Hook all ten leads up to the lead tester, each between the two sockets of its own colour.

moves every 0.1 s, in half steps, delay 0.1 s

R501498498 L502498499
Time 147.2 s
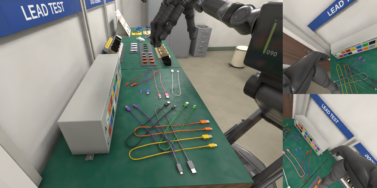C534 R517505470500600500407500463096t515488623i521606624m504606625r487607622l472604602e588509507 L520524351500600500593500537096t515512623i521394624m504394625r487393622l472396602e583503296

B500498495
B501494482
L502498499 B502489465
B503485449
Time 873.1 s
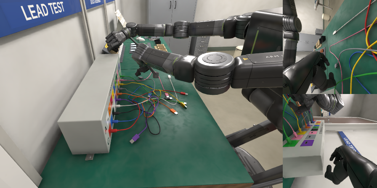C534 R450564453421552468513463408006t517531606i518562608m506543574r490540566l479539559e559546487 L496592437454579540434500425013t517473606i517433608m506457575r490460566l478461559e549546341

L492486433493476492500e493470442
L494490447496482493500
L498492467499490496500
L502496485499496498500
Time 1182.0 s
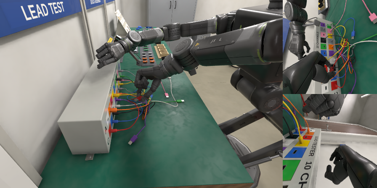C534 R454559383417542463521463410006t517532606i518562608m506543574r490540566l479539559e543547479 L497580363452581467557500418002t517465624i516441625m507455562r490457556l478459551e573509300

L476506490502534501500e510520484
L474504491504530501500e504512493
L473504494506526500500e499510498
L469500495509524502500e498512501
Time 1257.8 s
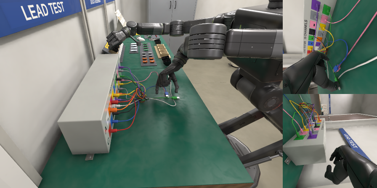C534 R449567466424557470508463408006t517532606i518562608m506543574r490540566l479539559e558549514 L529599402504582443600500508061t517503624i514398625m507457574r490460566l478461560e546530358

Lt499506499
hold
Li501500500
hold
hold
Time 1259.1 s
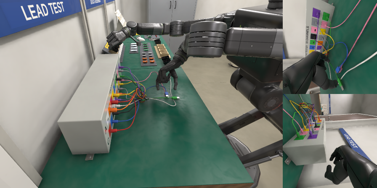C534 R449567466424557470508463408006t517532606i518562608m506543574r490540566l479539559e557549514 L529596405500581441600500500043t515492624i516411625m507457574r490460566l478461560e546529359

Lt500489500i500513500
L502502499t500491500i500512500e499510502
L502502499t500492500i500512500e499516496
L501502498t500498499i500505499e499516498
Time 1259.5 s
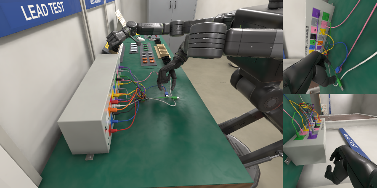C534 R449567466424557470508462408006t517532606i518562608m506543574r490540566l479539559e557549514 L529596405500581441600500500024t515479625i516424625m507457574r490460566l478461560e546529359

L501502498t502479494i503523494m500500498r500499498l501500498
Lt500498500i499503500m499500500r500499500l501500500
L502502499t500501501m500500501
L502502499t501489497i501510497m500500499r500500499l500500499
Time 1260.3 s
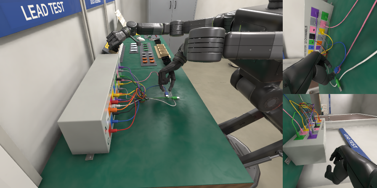C534 R449567466424557470508463408006t517532606i518562608m506543574r490540566l479539559e558549514 L528598405500581441600500500010t515471624i515435625m506457575r490460566l479461560e546532359

L502502499
L502502499
L504502499
L503502497
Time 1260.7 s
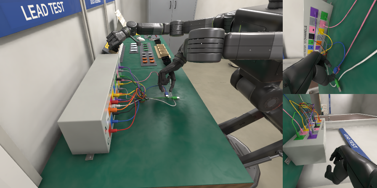C534 R449567466424557470508463408006t517532606i518562608m506543574r490540566l479539559e558549514 L528599405500581441600500500013t515473624i515434625m506457575r490460566l479461560e546532359

L501502498
L501502498
L502502499
L502502499
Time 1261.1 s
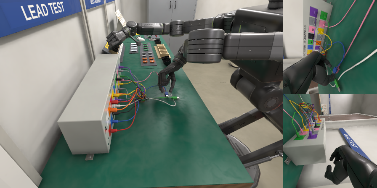C534 R449567466424557470508463408006t517532606i518562608m506543574r490540566l479539559e558549514 L529600405500581441600500500013t515473624i515434625m506457575r490460566l479461560e546533359

L502502499
hold
hold
L501498498
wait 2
L501504498
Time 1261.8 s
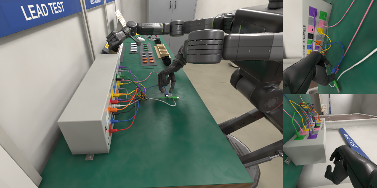C534 R449567466424557470508463408006t517532606i518562608m506543574r490540566l479539559e558549514 L529600405500581441600500500013t515473624i515434625m506457575r490460566l479461560e546533359

L501510498
L503512497
L503510497
L501506498
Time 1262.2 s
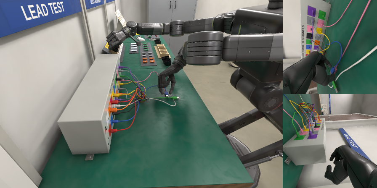C534 R449567466424557470508463408006t517532606i518562608m506543574r490540566l479539559e558549514 L529602405500581441600500500013t515473624i515434625m506457575r490460566l479461560e546535359

L501504498e499514498
Le500514500
hold
hold
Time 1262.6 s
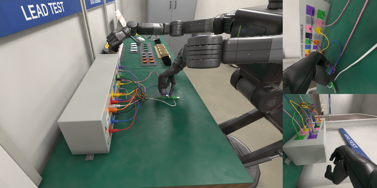C534 R449567466424557470508462408006t517532606i518562608m506543574r490540566l479539559e557549514 L529604405500581441600500500013t515473624i515434625m506457575r490460566l479461560e546537359

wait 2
Lt500496500i500504500
hold
Lt500496500i500504500
Lt500496500i500504500
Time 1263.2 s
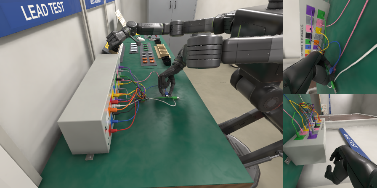C534 R449567466424557470508463408006t517532606i518562608m506543574r490540566l479539559e558549514 L529603405500581441600500500009t515470624i515436625m506457575r490460566l479461560e546537359

Li500504500
Lt500501500i500504500
Lt501495499i501505499m500500499
Lt502484495i503514495m500500497r500500498l500500498
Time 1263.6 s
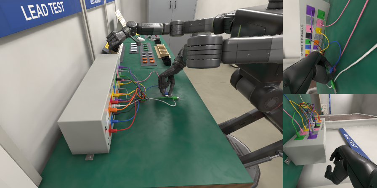C534 R449567466424557470508462408006t517532606i518562608m506543574r490540566l479539559e558549514 L529603405500581441600500500005t515469624i515440626m506457575r490460566l479461560e546537359

Lt503474490i504523490r500500497l501500497
Lt503473488i504525488m500500497r500500497
L502498499t503473489i502526488m500500497r500500497l501499497
Lt506475490i500526487m500500497r500500497
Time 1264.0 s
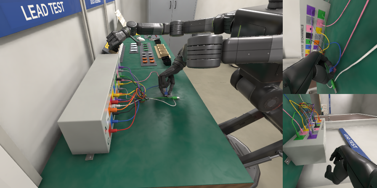C534 R449567466424557470508463408006t517532606i518562608m506543574r490540566l479539559e557549514 L529603405500581441600500500002t514466623i520441626m506457572r490460564l479461557e546536359

Lt509475490m500500497r500500497l500500498
Lm500500497r500500497l500500498
hold
Lt507473489m500500497r500499497l500499498
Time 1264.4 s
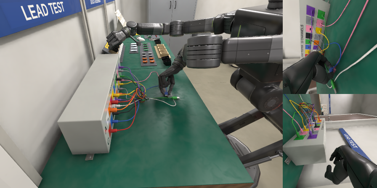C534 R449567466424557470508462408006t517532606i518562608m506543574r490540566l479539559e557549514 L529603405500581441600500500002t514466624i517441625m506457568r490460560l479460554e546537359

L501496498
L501492498
L501486498m500499498r499499499l500499498
L502482499e501480502
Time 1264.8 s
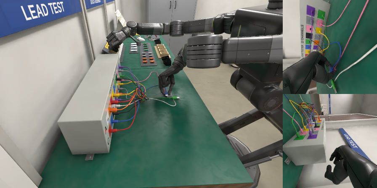C534 R449567466424557470508463408006t517532606i518562608m506543574r490540566l479539559e557549514 L529603405500581441600500500002t516466624i517441625m506457565r490459557l479459552e546536359

L502476499e500470506
L502472499m500499499r500498499e500466508
L502478499e501474502
L501486498
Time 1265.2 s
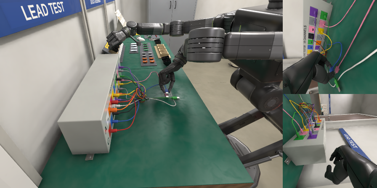C534 R449567466424557470508462408006t517532606i518562608m506543574r490540566l479539559e557549514 L529599405500581441600500500003t516466624i517441625m506455563r490458556l478458551e546532359

hold
hold
hold
hold
R505494475501500502500 L495480489500510500500
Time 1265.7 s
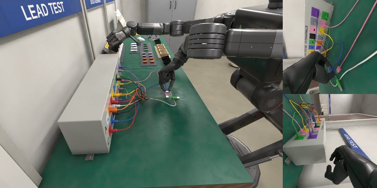C534 R449567466424557470508463408006t517532606i518562608m506543574r490540566l479539559e558549514 L528598405500581441600500500003t516466624i517441625m506455563r490457556l478458551e546530359

R507490448499498504500 L485462477500520500500
R509488420500496506500 L474450468500528500500
R511484405498496509500 L469452468502532499500
R510484395498498509500e485504479 L467456473502536499500
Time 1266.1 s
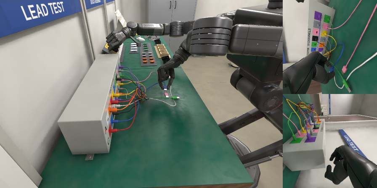C534 R450566458423555469510462408006t517532606i518562608m506543574r490540566l479539559e557550513 L525592401494581441599500489003t516466624i517441625m506455563r490457556l478458551e546524353

R511484392498498509500e482500474 L468462476501538502500
R512484394498496509500e480500468 L466468479501538502500
R512484394498496509500e478502461 L466470479500538500500
R511484392498496509500e477500457 L466472479500536500500
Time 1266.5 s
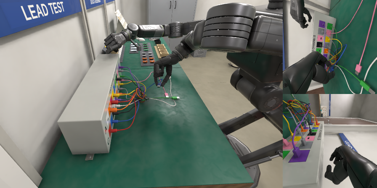C534 R451563439420551467514462408006t517532606i518562608m506543574r490540566l479539559e554550508 L519585397480581444594500467003t516466624i517441625m506455563r490457556l478458551e549517339

R511484392499496511500e475498453 L466470477500536500500
R510486401498496509500 L466476479502538499500
R510486415498498509500 L467482481502538499500e527492437
R507488435 L467492481500538500500e526496446
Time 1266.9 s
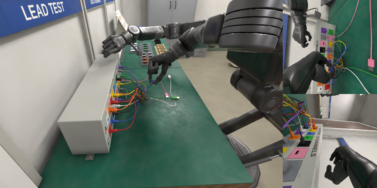C534 R453560416418545464519462409006t517532606i518562608m506543574r490540566l479539559e549550500 L510579393466581452581500441003t516466624i517441625m506455563r490457556l478458551e554514327

R508492456499498504500 L468496483501538502500
R504494478 L470500484502538501500
R504498493 L470504484502538499500
L468502485500538500500
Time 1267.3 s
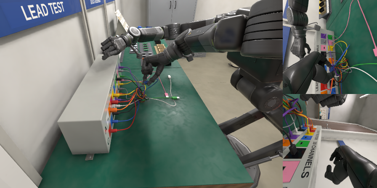C534 R454559406417542463521463410006t517532606i518562608m506543574r490540566l479539559e547550494 L503579390454581463563500422003t516466624i517441625m506455563r490457556l478458551e559514316

L468500485500538500500
L468500485500536500500
L468502485502534499500e511488488
L467504487502532501500e507484496
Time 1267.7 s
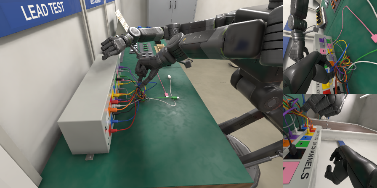C534 R454559406417542463521463410006t517532606i518562608m506543574r490540566l479539559e547550494 L496579387447581476541500409003t516466624i517441625m506455563r490457556l478458551e563514309

L465504490504528501500
L464506490504526501500e499492511
L459506489505524503500e492508507
L457506490505522503500e491540497
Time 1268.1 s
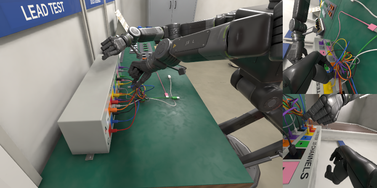C534 R454559406417542463521463410006t517532606i518562608m506543574r490540566l479539559e547550494 L488581385443581489522502402003t516466624i517441625m506455563r490457556l478458551e564511310

L458506492505522503500e488574489
L464506492505520503500e490582488
L473508494505518503500e492570494
L487500498e496540499
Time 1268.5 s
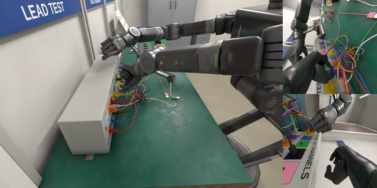C534 R454559406417542463521463410006t517532606i518562608m506543574r490540566l479539559e547550494 L480583384441581500508505400003t516466624i517441625m506455563r490457556l478458551e562522308

Le496520501
L502496501
hold
hold
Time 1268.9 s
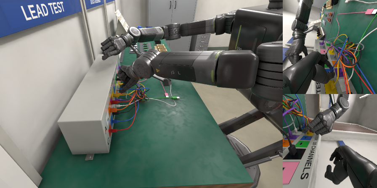C534 R454559406417542463521463410006t517532606i518562608m506543574r490540566l479539559e547550494 L478583383441580504503507400003t516466624i517441625m506455563r490457556l478458551e562527307

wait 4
R502498501 L503498503
hold
hold
hold
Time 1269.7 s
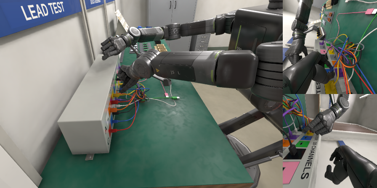C534 R454559406417542463521463410006t517532606i518562608m506543574r490540566l479539559e547550494 L477583384440580504503507400003t516466624i517441625m506455563r490457556l478458551e561527308

L500500506495500504500
R502498501 L497500509492498507500
L497500509
L495498506497498503500
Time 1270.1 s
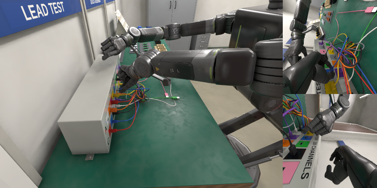C534 R454559406417542463521463410006t517532606i518562608m506543574r490540566l479539559e547550495 L477584384439579501504504400003t516466624i517441625m506455563r490457556l478458551e561525309

L496498501
L496496501
L498496501
L498498501
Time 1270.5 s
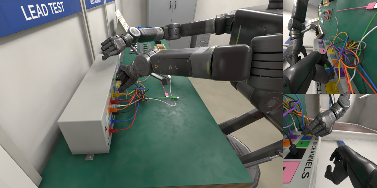C534 R454559406417542463521463410006t517532606i518562608m506543574r490540566l479539559e547550495 L476583385438578499504503400003t516466624i517441625m506455563r490457556l478458551e560524310

R502496501 L498498501
L498498501
L498498501
L498498501
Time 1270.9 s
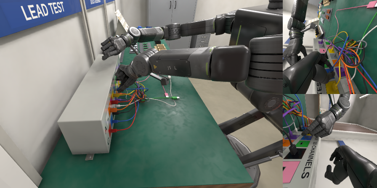C534 R454559406417542463521463410006t517532606i518562608m506543574r490540566l479539559e547550495 L475584385438578499504503400003t517466624i517441625m506455563r490457556l478458551e560525311

hold
Lt502472488i504527487
hold
hold
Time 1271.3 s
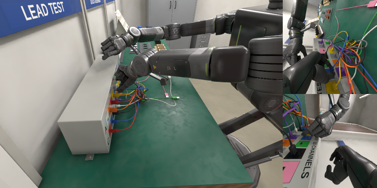C534 R454559406417542463521463410006t517532606i518562608m506543574r490540566l479539559e547550495 L475584385438578499504503400003t517466624i517441625m506455563r490457556l478458551e559525311

hold
L498496499
L496496499
L494496500
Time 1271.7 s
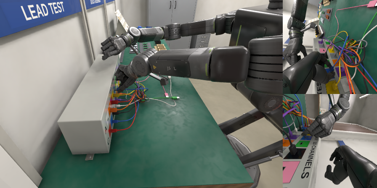C534 R454559406417542463521463410006t517532606i518562608m506543574r490540566l479539559e547550495 L474584385438579499504503400003t517466624i517441625m506455563r490457556l478458551e559526311

L492496500
L491496498
L489498499
L489498497
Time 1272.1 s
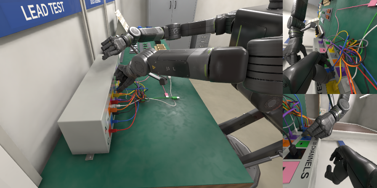C534 R454559406417542463521463410006t517532606i518562608m506543574r490540566l479539559e547550494 L474584385438579500504503400003t518466624i517441625m506455563r490457556l478458551e559526311

L489498497
L489496497
L489496497t499473488
L488496495
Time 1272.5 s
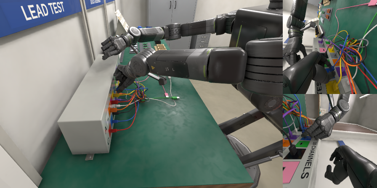C534 R454559406417542463521463410006t517532606i518562608m506543574r490540566l479539559e547550494 L473584385439579500504503400003t519466624i517441625m506455563r490457556l478458551e559527312

hold
hold
hold
hold
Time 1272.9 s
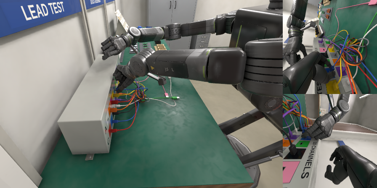C534 R454559406417542463521463410006t517532606i518562608m506543574r490540566l479539559e547550494 L473584385439579500504503400002t519465624i517441625m506455563r490457556l478458551e559527312

L495496497t498474489i505528486
L497494497
hold
L497492497
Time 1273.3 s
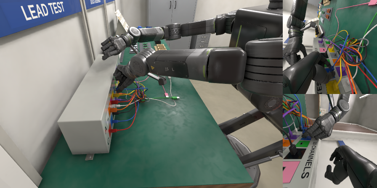C534 R454559406417542463521463410006t517532606i518562608m506543574r490540566l479539559e547550494 L473584385439579499504503400002t518465624i516441625m506455563r490457556l478458551e559527312

hold
L496494495501500502500
Lt498474489
L494494495
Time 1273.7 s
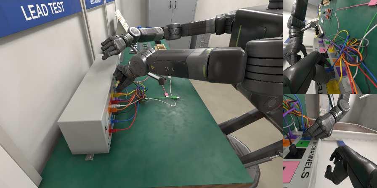C534 R454559406417542463521463410006t517532606i518562608m506543574r490540566l479539559e547550494 L473583385438579500504503400002t518465624i516441625m506455563r490457556l478458551e559527312

L494494495
hold
hold
Lt497474489i506529486
hold
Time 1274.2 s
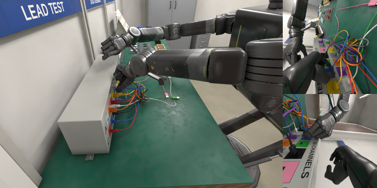C534 R454559406417542463521463410006t517532606i518562608m506543574r490540566l479539559e547550494 L473583385439579500504503400003t518465624i516441625m506455563r490457556l478458551e559527311

hold
hold
L492496494
hold
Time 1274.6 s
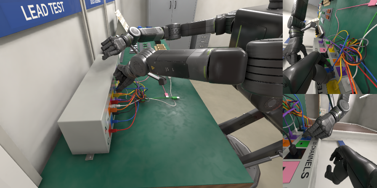C534 R454559406417542463521463410006t517532606i518562608m506543574r490540566l479539559e547550494 L473583385439579500504503400003t517466624i516441625m506455563r490457556l478458551e559527311

L489496493
L488494493e497498505
L488494493
hold
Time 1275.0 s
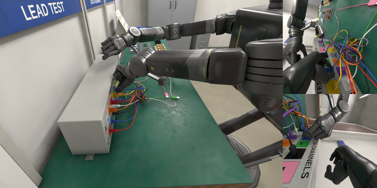C534 R454559406417542463521463410006t517532606i518562608m506543574r490540566l479539559e547550494 L473584384439579500503503400003t517466624i516441625m506455563r490457556l478458551e559527312

hold
hold
hold
hold
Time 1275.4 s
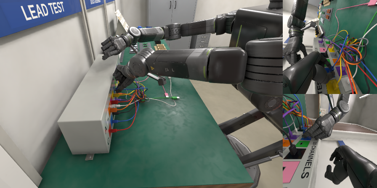C534 R454559406417542463521463410006t517532606i518562608m506543574r490540566l479539559e547550494 L473584384439579500503503400003t517466624i516441625m506455563r490457556l478458551e559527312

L495496497t498486495i503515494
L501496502t500499500i500501500
Lt500501500i500499500
Lt500501500i499499500
L502498499t499501500i499498500
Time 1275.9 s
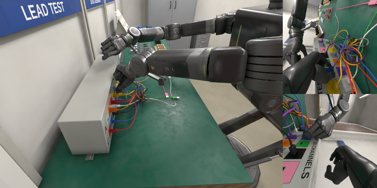C534 R454559406417542463521463410006t517532606i518562608m506543574r490540566l479539559e547550494 L473584385438579500504503400005t517468624i516440626m506455563r490457556l478458551e559526312

Lt500502500i500498500
L509496502t499504500i500496500m500502503r500502504l500501503
L513496502498500501500t499504500m500501503r500501504
L521498502496500501500t499502500m500501507r500502507l501502506
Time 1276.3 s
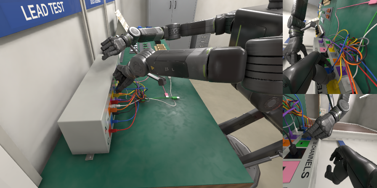C534 R454559406417542463521463410006t517532606i518562608m506543574r490540566l479539559e547550495 L473584385438578500504503400009t517470624i516437626m506455563r490458557l478459551e559526311

L528498502497500503500m500499505l500501503
L528498502497500503500t499500500m500500503r500500503
L526496503497500503500m500500502r500500502l500500502
L520498502m500500502r500500502
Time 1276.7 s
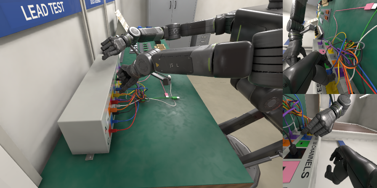C534 R454559406417542463521463410006t517532606i518562608m506543574r490540566l479539559e547550495 L477583385437577498504501400012t516472624i515435626m506456569r490459563l478460556e560522310

L515498502m500500502
Lm500500502r500500502l501500502
Lm500500502
Lm500500502
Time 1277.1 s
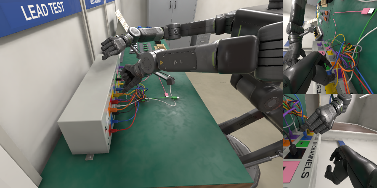C534 R454559406417542463521463410006t517532606i518562608m506543574r490540566l479539559e547550495 L480584385436577497504500400012t515472624i515435626m507456571r490459565l478460558e561520310

hold
Lm500500501
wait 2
L502498499t500495500i500506500
L501496498
Li501506500
Lt500496500i501506500
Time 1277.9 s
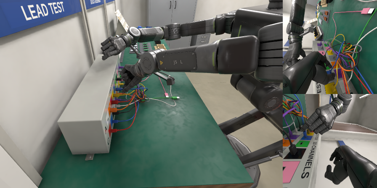C534 R454559406417542463521463410006t517532606i518562608m506543574r490540566l479539559e547550495 L480583385436577497504500400006t515469624i515439626m507456574r490459566l479461559e561520309

L502498499t500496500i501506500
Lt499496500i500506500
Lt500496500i501506499
Lt500496500i501507498
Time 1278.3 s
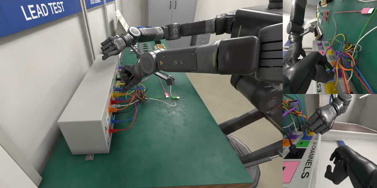C534 R454559406417542463521463410006t517532606i518562608m506543574r490540566l479539559e547550495 L480583384436577497504500400000t515464624i516445626m507456574r490459566l479461559e561520309

L498498501t500496500i501506498
L494498500t500495500
L492498500t500494500e495506506
L489498499501500502500t500495499i500504499e495504506
